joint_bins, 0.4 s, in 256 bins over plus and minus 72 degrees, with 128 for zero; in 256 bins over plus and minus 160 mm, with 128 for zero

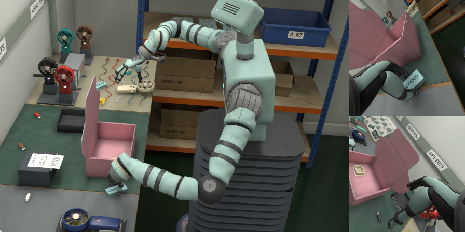R joints 74 62 -51 129 81 -89 84, 478 -104 243, 13 6 -99, 90 41 14, 81, tips 13 -10 103, 18 89 104, 3 90 105. L joints 24 53 -18 95 101 -77 -22, 479 291 14, 0 0 -100, -49 87 0, 27, tips 13 -18 104, 18 -58 105, 3 -58 105. Torso joints 228. Base. Camera 331 1597 1162, -2 -85 -53, -100 -2 7

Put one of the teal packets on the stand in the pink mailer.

128 128 128 128 128 128 128 255 128 128 128 128 128 128 128 128 128 130 133 129 133 133 125 134 40 128 128 128 128 128 128 128 128 128 128 128 128 128
